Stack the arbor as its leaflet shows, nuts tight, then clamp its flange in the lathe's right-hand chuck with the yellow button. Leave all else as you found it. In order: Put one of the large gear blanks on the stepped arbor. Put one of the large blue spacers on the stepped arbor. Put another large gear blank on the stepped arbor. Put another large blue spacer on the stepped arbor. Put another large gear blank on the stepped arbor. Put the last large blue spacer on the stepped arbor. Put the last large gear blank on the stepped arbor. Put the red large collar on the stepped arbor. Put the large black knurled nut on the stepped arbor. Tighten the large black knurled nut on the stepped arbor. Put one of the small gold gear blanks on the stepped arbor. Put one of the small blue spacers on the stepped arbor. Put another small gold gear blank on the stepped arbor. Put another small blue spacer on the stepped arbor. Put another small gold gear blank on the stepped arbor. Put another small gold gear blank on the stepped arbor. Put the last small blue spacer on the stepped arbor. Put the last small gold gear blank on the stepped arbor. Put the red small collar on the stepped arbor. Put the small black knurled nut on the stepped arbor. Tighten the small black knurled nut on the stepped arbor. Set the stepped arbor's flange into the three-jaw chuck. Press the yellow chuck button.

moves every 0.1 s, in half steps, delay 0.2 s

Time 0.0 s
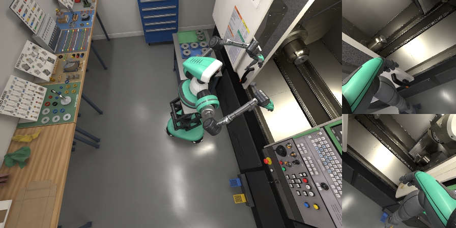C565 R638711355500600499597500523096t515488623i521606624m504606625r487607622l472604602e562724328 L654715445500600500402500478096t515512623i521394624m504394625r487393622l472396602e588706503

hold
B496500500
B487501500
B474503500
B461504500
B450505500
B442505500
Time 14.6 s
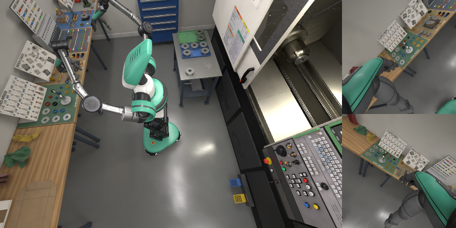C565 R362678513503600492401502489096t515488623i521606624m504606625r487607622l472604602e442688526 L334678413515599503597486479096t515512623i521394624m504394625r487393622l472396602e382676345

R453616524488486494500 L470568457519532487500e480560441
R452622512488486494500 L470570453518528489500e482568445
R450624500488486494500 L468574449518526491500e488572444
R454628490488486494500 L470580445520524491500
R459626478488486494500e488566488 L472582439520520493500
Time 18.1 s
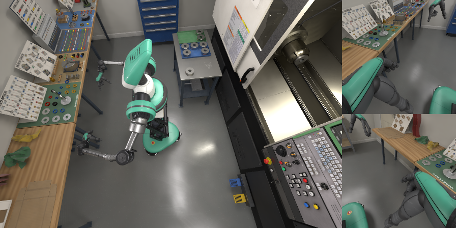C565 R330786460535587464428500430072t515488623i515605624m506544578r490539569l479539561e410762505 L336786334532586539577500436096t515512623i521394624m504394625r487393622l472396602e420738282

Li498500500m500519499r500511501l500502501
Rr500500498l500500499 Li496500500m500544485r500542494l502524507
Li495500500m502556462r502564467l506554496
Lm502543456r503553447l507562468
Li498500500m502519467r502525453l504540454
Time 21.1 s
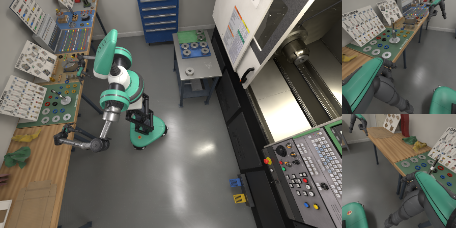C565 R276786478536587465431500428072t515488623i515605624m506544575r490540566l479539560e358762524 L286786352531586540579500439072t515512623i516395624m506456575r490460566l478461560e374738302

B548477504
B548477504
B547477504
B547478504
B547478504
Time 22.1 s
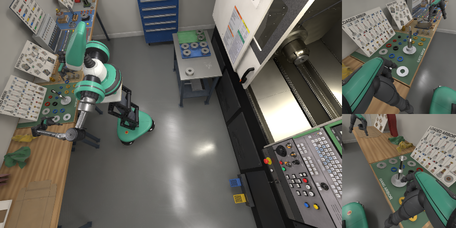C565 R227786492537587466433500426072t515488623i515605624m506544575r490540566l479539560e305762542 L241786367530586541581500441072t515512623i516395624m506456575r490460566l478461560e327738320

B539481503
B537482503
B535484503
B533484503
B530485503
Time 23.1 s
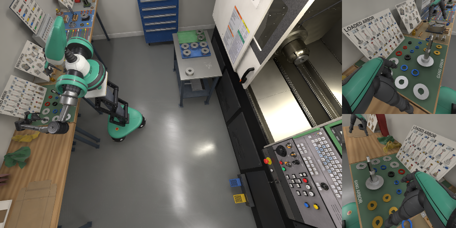C565 R188786503537587467434500425072t515488623i515605624m506544575r490540566l479539560e265762554 L204786378529586541582500443072t515512623i516395624m506456575r490460566l478461560e292738333

B513494501
B510495500
B507497501
hold
hold
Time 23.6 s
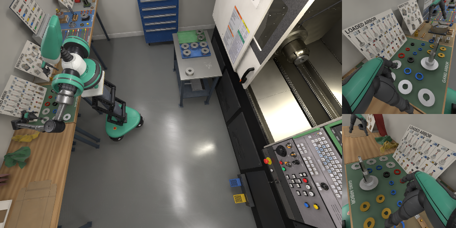C565 R179786505538587467435500424072t515488623i515605624m506544575r490540566l479539560e256762557 L196786380529586541582500443072t515512623i516395624m506456575r490460566l478461560e284738336

hold
hold
hold
hold
hold
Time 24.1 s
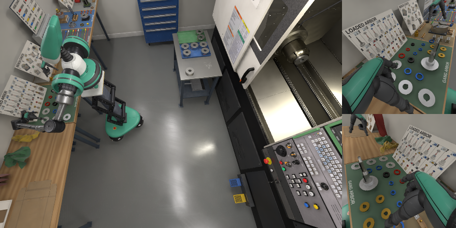C565 R179786505537587467435500424072t515488623i515605624m506544575r490540566l479539560e255762557 L196786380528586541582500443072t515512623i516395624m506456575r490460566l478461560e284738336

hold
hold
hold
hold
hold
hold
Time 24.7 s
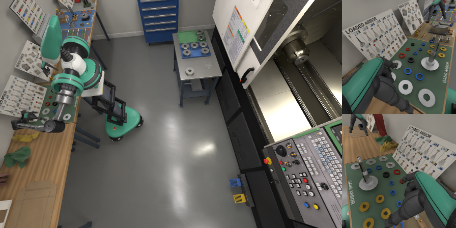C565 R179786505538587467435500424072t515488623i515605624m506544575r490540566l479539560e255762557 L196786380529586541582500443072t515512623i516395624m506456575r490460566l478461560e284738336

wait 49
R496504514500504500500 L500512504500490500500t500497501i500502501
R494508530500508500500 L499528510500480500500t500495501i500504501
R490514549500512500500 L499548520500464500500
R489516559500514500500 L497564526498452500500t500496501i500504501
R489516553500512500500 L498578530498444502500t500495501i500506501m500500499
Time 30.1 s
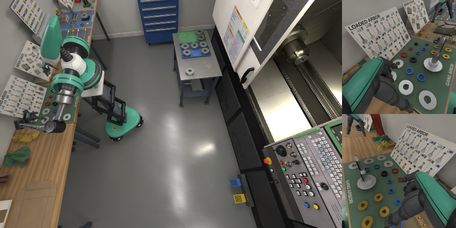C565 R178787508537587466433500426072t515488623i515605624m506544575r490540566l479539560e256762558 L196789381526586543586500449069t515510624i516397625m506456575r490460566l478461560e285739335

R491510537500510500500 L498582530498440502500t500498500i500502500
R496506520 L498574530500444502500
L497564528500450502500i499498500
L497560528500454502500m500500501
L498562532500454502500e516570530
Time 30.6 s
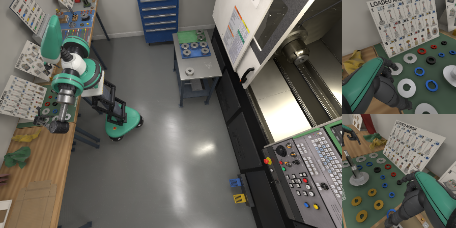C565 R175790519533586463426500433072t515488623i515605624m506544575r490540566l479539560e258761560 L194809390502587550600499498061t515505624i516401625m506456574r490460566l478461560e292740334

L496562530500452502500e525590543
L498550520500460502500e525580543
L497534512498472502500e518556534
L498516504498484502500
L500506502
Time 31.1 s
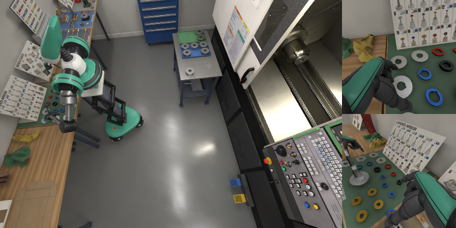C565 R176790519534587463426500433072t515488623i515605624m506544575r490540566l479539560e258761560 L193823396484586548594499534062t515505624i515401626m506456575r490460566l478461560e295755342

hold
hold
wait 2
L492518497
L487534494
L485542494
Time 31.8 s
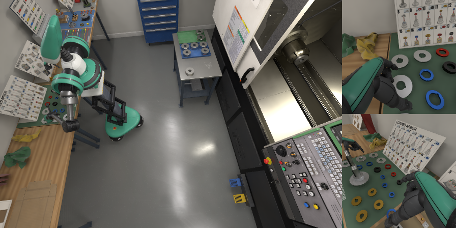C565 R175790518534587463426500433072t515488623i515605624m506544575r490540566l479539560e258761560 L192824396481587546592500538062t515505624i515401626m506456575r490460566l478461560e297759345

L487536492
L492522497
hold
L500500500
hold
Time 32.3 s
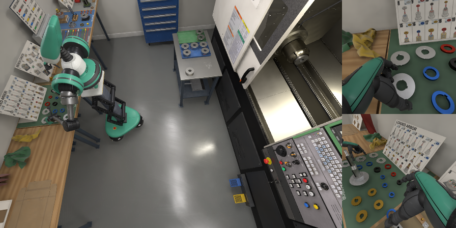C565 R175790518534587463426500433072t515488623i515605624m506544575r490540566l479539560e258761560 L189833395481587546592500538062t515505624i515401626m506456575r490460566l478461560e294763348

hold
L500502500
L500506500
L500510500
L500510500
L500510500
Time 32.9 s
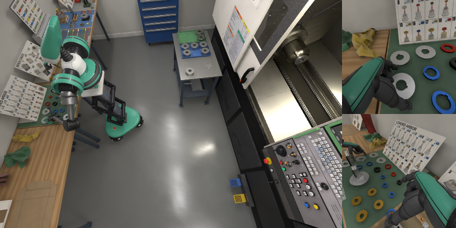C565 R175790518534587463426500433072t515488623i515605624m506544575r490540566l479539560e258761560 L189834395481587546592500538062t515505624i515401626m506456575r490460566l478461560e294764348

L502510500
L502510500
L500510500
L500510500
L500500500
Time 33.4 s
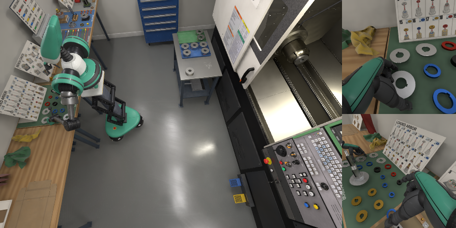C565 R175790518534587463426500433072t515488623i515605624m506544575r490540566l479539560e258761560 L189837395481587546592500538062t515505624i515401626m506456575r490460566l478461560e294765350

hold
hold
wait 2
Lt499500501
hold
L500496500
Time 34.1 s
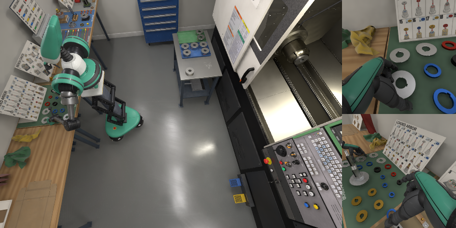C565 R176790518534587463426500433072t515488623i515605624m506544575r490540566l479539560e258761560 L189837395481587546592500538062t516506624i515401626m506456575r490460566l478461560e294765350

L500488500
L500486500t500493501i500507501m500500498r500499499l501500499
Lt500486502i500513502m500500497r500500497l501500497
Lt500501499i500499499m501500500r500500501l501500500
Li500494499m500500501r500500501l500500501
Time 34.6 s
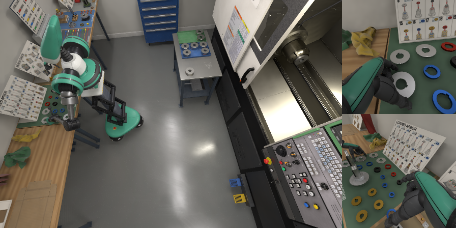C565 R175790518534587463426500433072t515488623i515605624m506544575r490540566l479539560e258761560 L189835395481587546592500538057t515502626i515405626m506456574r490460565l479461559e294764349

Li500491498
Lt500500499i500501499
Lt500496500
Lt500495500i500505500
Lt500495500i500506500
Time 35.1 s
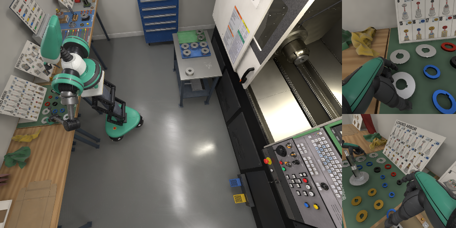C565 R175790518534587463426500433072t515488623i515605624m506544575r490540566l479539560e258761560 L189835395481587546592500538059t515503624i515403625m506456574r490460566l479461560e294764349

Lt500495500i500506500
Lt500495500i500506500
Lt500495500i500506500
Lt500495500i500506500
Lt500496500i500506500
Lt500496500i500506500
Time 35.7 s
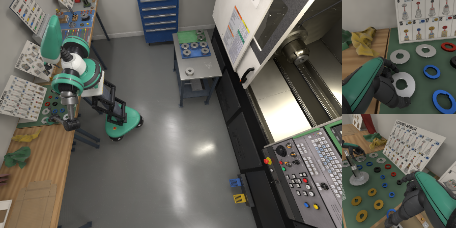C565 R175790518534587463426500433072t515488623i515605624m506544575r490540566l479539560e258761560 L189835395481587546592500538046t515495624i515413625m506456574r490460566l479461560e294764349

Lt500496500i500501500
Lt500496500i500499500
Lt500499500i500502500
Lt500492500i501511500m500500499r500500499l500500499
Lt501484499i502519498m500500497r500500497l501500497
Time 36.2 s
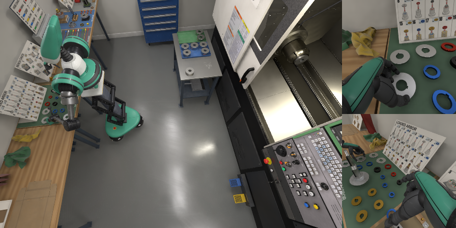C565 R175790518534587463426500433072t515488623i515605624m506544575r490540566l479539560e258761560 L189835395481587546592500538039t515491624i515418625m506456574r490460566l479461560e294764349

Lt501480498i502522497
Lm500500497r500500497
Lm500500497r500500497l501500497
Lm500500497
Lm500500497r500500497
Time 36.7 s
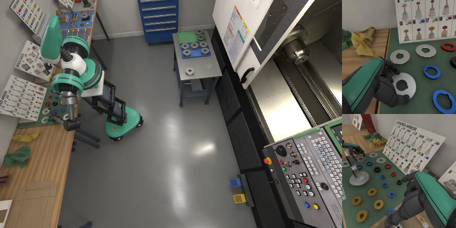C565 R175790518534587463426500433072t515488623i515605624m506544575r490540566l479539560e258761560 L189835395481587546592500538039t515491625i515418626m506456571r490460563l479461557e294764349

Lm500500497r500500497l500500498
hold
L500492500m500500497r500499497l500499498
L500476500
L499454506500504500500
L502434516500510500500m500499498r499499499l500499499
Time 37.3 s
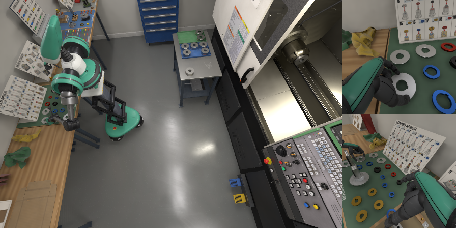C565 R175790518534587463426500433072t515488623i515605624m506544575r490540566l479539560e258761560 L189835395481587546592500538039t515491625i515418626m506456566r490460558l479461553e294764349

L504422535500516500500
L505418553500524500500
L506418565500530498500r500498499l500499499
L507416569500534498500
L509418572500534498500
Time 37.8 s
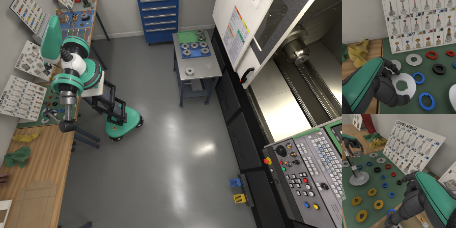C565 R176790518534587463426500433072t515488623i515605624m506544575r490540566l479539560e258761560 L190819402486587548596500528039t515491625i515419626m506455563r490459557l479459551e293758344

L507416569500534500500
L507416569502532500500
L507416571502532500500e455484504
L507420569502532498500
L506426563500530500500
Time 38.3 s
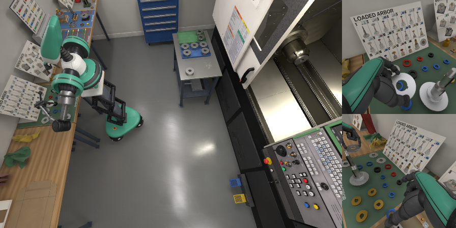C565 R175790518534587463426500433072t515488623i515605624m506544575r490540566l479539560e258761560 L193797420500587549600500499039t515491625i515419626m506455563r490457556l478458551e284752342

L506438551500524500500
L503456537500518500500
L501474522
L501488510502504500500
hold
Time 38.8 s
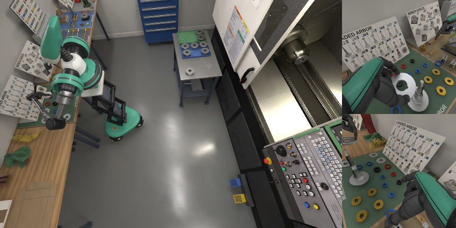C565 R175790519534587463426500433072t515488623i515605624m506544575r490540566l479539560e258761560 L195780435512587548597500475039t515491625i515419626m506455563r490457556l478458551e274750345

hold
hold
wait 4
L506500515
L512500532
L518502551500498498500
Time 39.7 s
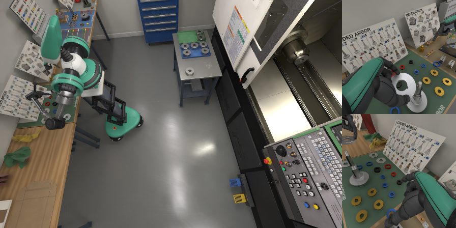C565 R175790518534587463426500433072t515488623i515605624m506544575r490540566l479539560e258761560 L195779435513587548597500474039t515491625i515419626m506455563r490457556l478458551e273750346

L521504559
L518512551500498500500
L512526534
L506548515
L504566502
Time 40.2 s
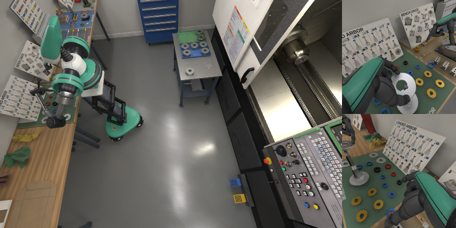C565 R175790519534587463426500433072t515488623i515605624m506544575r490540566l479539560e258761560 L199781447513586549597499475039t515491625i515419626m506455563r490457556l478458551e269755351

L502576498
L502574498
L502558500
L500538500
L500518500
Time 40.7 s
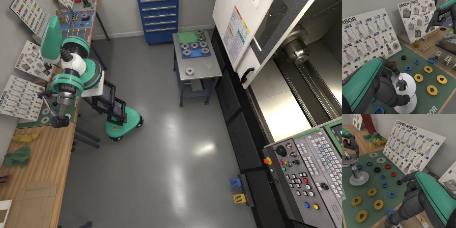C565 R175790518534587463426500433072t515488623i515605624m506544575r490540566l479539560e258761560 L200797449513586549597499476039t515491625i515419626m506455563r490457556l478458551e273760354

hold
hold
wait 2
L500500500
L500506500e496496498
L500510500
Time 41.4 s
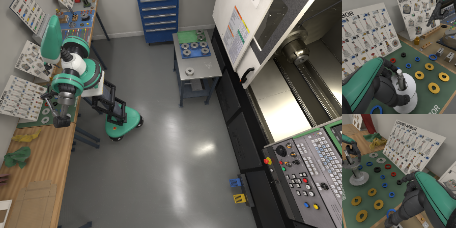C565 R175790518534587463426500433072t515488623i515605624m506544575r490540566l479539560e258761560 L200802449512586549597500476039t515491625i515419626m506455563r490457556l478458551e274762354

L500510498
L502510500
L502512500
L500512500
L500510500
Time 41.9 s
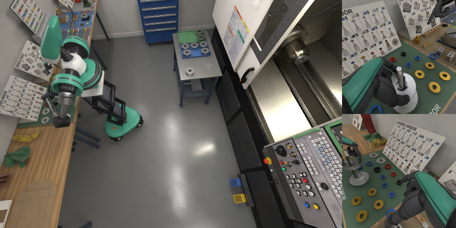C565 R175790518534587463426500433072t515488623i515605624m506544575r490540566l479539560e258761560 L200804449513586549597500476039t515491625i515419626m506455563r490457556l478458551e274762354

L500510500
L500510500
L500512500
L500510500
L500510500
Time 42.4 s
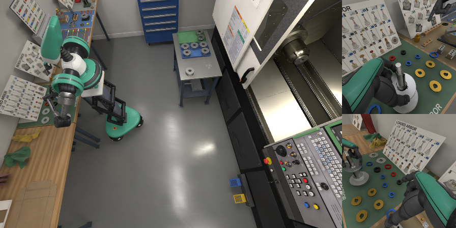C565 R175790518534587463426500433072t515488623i515605624m506544575r490540566l479539560e258761560 L200807449513586549597500476039t515491625i515419626m506455563r490457556l478458551e274763355

L500512498498500500500
L500514498
L500512498
L502510500
L502510500
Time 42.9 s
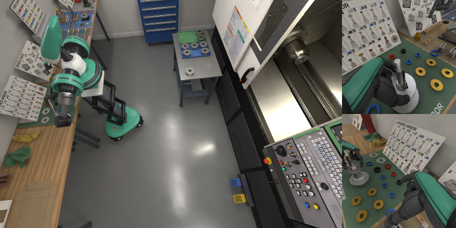C565 R175790519534587463426500433072t515488623i515605624m506544575r490540566l479539560e258761560 L199811449513587548597499476039t516491625i515419626m506455563r490457556l478458551e274763356

L502510500
hold
hold
hold
L502512498
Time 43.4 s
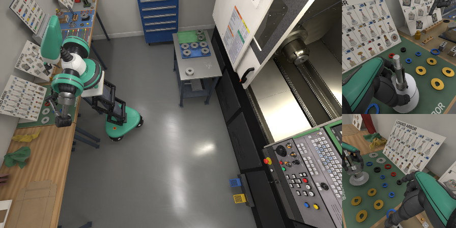C565 R175790518534587463426500433072t515488623i515605624m506544575r490540566l479539560e258761560 L199813449512587548597499476039t516491625i515418626m506455563r490457556l478458551e275764356

L502526498
L502536498
L502538500502500502500
L502538498
L502532498
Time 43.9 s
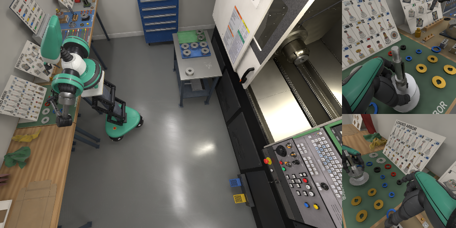C565 R175790519534587463426500433072t515488623i515605624m506544575r490540566l479539560e258761560 L200818449512587548597499476039t517490625i515418626m506455563r490457556l478458551e275765357

L502518498
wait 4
L502502500t500481498i502520497
Lt499489499i501511499m500501504r500502502l501501503
Lt499499500i500499500m500501509r500502506l501502507
Lt498505500i499493500m500500508r500502509l500502505
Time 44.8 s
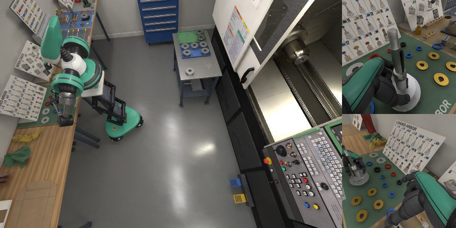C565 R175790519534587463426500433072t515488623i515605624m506544575r490540566l479539560e258761560 L200824449511586549597501476039t517490625i515418626m506455563r490457556l478458551e276767359

Lt498506500i499492500m500500506l500501503
Lt498507499i499492499m500500504l500500502
Lt498505499i499495499r500500502
Li500497499l501500503
Lt500499500i500501500l500500502
